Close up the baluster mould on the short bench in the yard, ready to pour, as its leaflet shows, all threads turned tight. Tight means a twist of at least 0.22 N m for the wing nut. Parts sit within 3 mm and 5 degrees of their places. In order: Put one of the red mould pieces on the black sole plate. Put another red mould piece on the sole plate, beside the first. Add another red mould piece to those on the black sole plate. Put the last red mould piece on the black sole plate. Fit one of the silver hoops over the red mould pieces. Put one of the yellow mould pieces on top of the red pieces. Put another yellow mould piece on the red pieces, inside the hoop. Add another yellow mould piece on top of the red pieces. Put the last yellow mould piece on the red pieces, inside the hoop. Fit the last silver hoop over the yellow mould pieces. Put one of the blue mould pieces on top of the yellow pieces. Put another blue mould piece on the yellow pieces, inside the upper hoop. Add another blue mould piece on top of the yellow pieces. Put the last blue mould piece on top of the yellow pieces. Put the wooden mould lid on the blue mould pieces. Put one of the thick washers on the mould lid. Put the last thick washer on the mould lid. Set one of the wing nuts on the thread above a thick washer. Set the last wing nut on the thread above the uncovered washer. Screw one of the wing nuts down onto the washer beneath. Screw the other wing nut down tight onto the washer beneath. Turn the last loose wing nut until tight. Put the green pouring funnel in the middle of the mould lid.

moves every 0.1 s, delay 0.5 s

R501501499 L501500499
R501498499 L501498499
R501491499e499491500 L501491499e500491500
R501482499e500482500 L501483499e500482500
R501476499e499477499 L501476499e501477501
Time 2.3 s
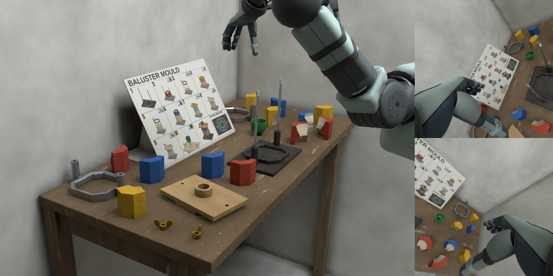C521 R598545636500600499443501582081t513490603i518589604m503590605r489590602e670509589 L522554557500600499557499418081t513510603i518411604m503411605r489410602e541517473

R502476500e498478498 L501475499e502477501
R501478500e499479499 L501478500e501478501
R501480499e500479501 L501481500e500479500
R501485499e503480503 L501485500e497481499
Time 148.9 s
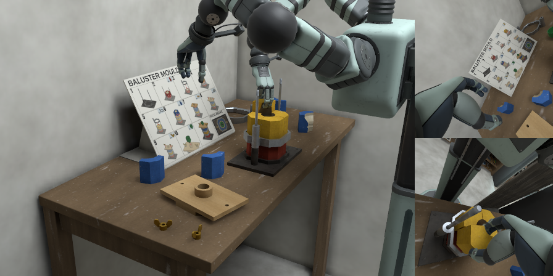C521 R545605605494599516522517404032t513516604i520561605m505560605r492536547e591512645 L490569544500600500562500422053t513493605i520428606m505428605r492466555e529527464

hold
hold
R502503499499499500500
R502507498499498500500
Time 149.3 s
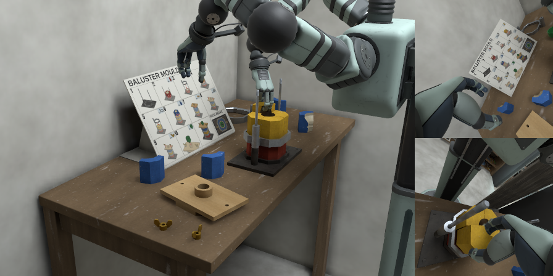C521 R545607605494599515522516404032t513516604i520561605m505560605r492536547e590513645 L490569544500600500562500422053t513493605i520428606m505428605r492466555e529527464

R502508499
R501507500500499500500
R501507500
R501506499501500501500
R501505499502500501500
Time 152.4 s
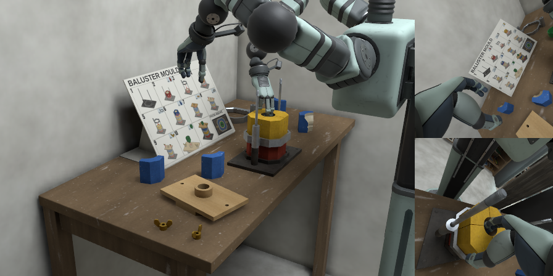C521 R545612605494599516524517404053t513506604i520572605m505572606r492534555e587515644 L490569544500600500562500422053t513493605i520428606m505428605r492466555e529527464

R501460500i500499500m500498499
R501459500t501514498i499493499m500493498r500500499
R501460500t500501500i500498500m500499500r500500501
R502466500501500500500t500507499i500495499m500496499r500500499
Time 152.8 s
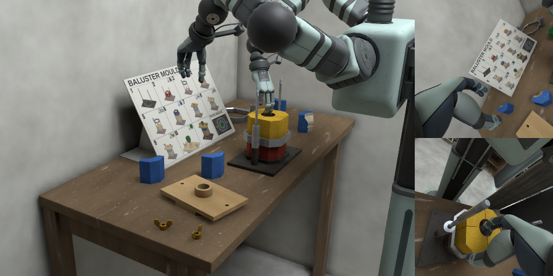C521 R545608605494599516524517404052t513507605i520571605m505571606r492534555e590512644 L490569544500600500562500422053t513493605i520428606m505428605r492466555e529527464

R501472500t499495501i501502501m500502501r500500501e511492498
R501479500500500500500i500502500e507496500
R501485500
R501492500t500498500
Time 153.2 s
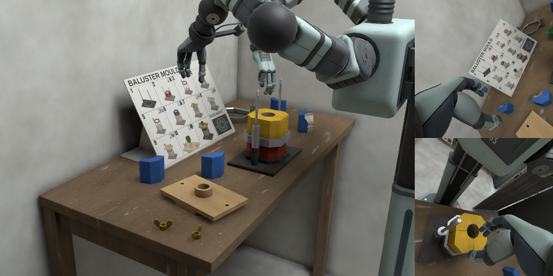C521 R545590605493599516524517405038t513515604i520565605m505565605r492534555e597504643 L490569544500600500562500422053t513493605i520428606m505428605r492466555e529527464

hold
hold
hold
hold
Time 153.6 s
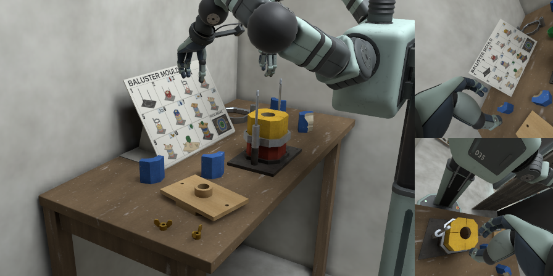C521 R545577605493598516524517405036t513516605i520564605m505564605r492534555e602499642 L490569544500600500562500422053t513493605i520428606m505428605r492466555e529527464

B500500499
B500500492
B500500480
B500500465
B500500451
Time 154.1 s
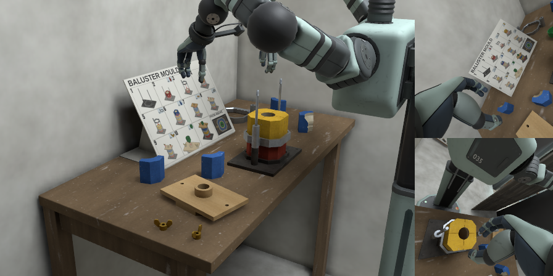C521 R545575605493598516524517405038t512514605i520565605m505565605r492534556e603499641 L490569544500600500562500422053t513493605i520428606m505428605r492466555e529527464

R502501501 B499500440
B499500432
B500500428
B500500426
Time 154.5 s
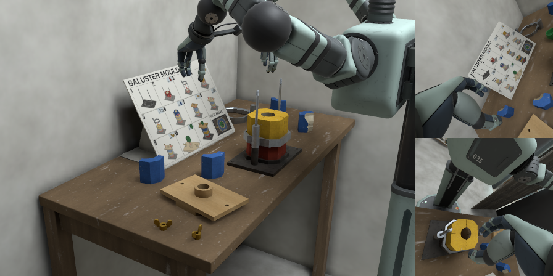C521 R548575607494598516521517404038t512514605i520565605m505565605r492534556e606499642 L490569549500600500559500419053t513493605i520428606m505428605r492466555e527527466

B500500428
B499500434
B499500442
B500499453
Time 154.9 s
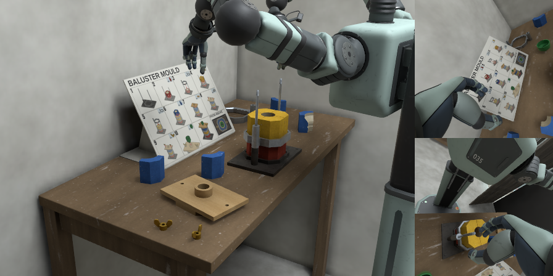C521 R558575618497598517505517402038t512514605i520565605m505565605r492534556e622499643 L492569569500600500546500411053t513493605i520428606m505428605r492466555e515527483

B500500466
B500500481
hold
hold
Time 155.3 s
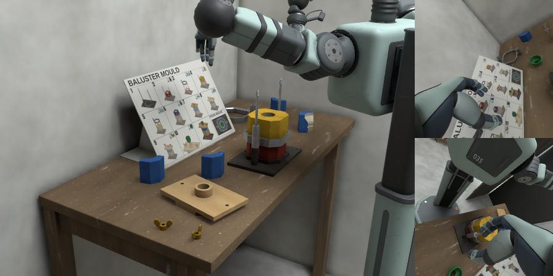C521 R574575630500598517484517403038t512514605i520565605m505565605r492534556e642499641 L499569597500600500526500403053t513493605i520428606m505428605r492466555e504527507

hold
hold
hold
hold
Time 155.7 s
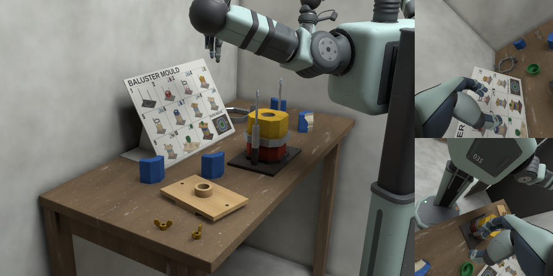C521 R584575635502599517474517405038t512514605i520565605m505565605r492534556e652499638 L506569610500600500515500401053t513493605i520428606m505428605r492466555e500527520

R499502500500503500500
R495505502501507500500
R490507505501512500500
R486510508501517499500
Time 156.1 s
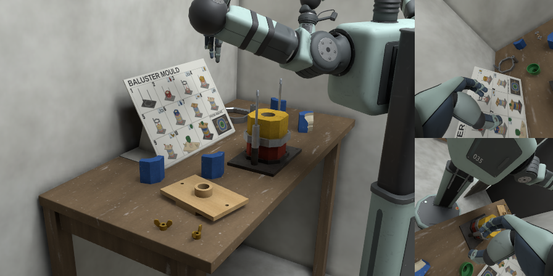C521 R584575635502598517474517405038t512514605i520565605m505565605r492534556e652499638 L505569609500600500515500401053t513493605i520428606m505428605r492466555e500527520

R482513510502523499500
R478516512502528500500e490514512
R475518514501532501500e490518514
R473520516499537501500e488520514
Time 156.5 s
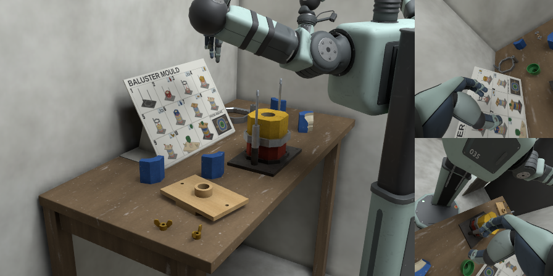C521 R583576635503598518470518406038t512514605i520565605m505565605r492534556e652499639 L505569609500600500515500401053t513493605i520428606m505428605r492466555e500527520

R471521518498541502500e487522514
R469522521497544503500e486524514
R469524523496546505500e486527513
R470525525495548506500e486530513
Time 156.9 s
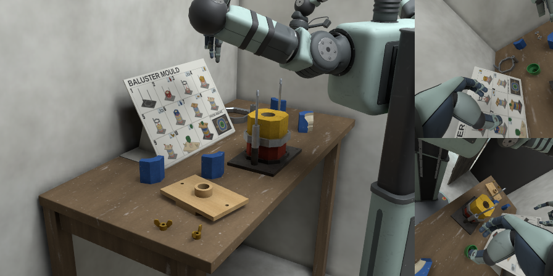C521 R574582640511598517437520425038t513514605i520565605m505565605r492534556e648503642 L505569609500600500515500401053t513493605i520428606m505428605r492466555e500527520

R473525527494550508500e487531512
R476525529493550510500e487532511
R479525529493550511500e488533509
R484525530494549513500e488535508
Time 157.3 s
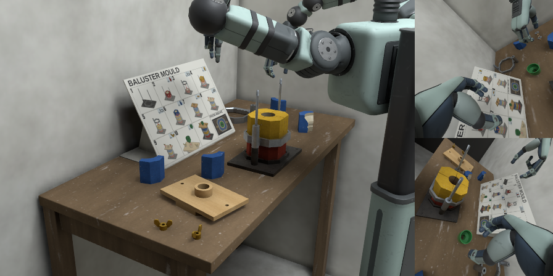C521 R563590647516598506407517467038t513514605i520565605m505565605r492534556e642513648 L505569609500600500515500401053t513493605i520428606m505428605r492466555e500527520

R489524530494547514500e490534506
R494523529495544515500e490532504
R498522527496541515500e491533503
R502520524497538515500e493530501
